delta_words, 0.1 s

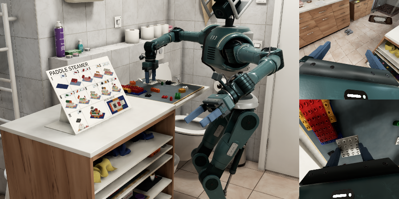R 6 549 2141, 1 100 0, 58 -1 81, 57. L 148 407 1065, -79 47 -38, -29 26 92, 110. Base. Camera 1506, 0 30 95, 100 0 0

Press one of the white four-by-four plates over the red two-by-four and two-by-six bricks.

R left 58 down 4 near 15 ccw 2 tipleft 1 close 10 L right 0 tipaway 0 B500500500
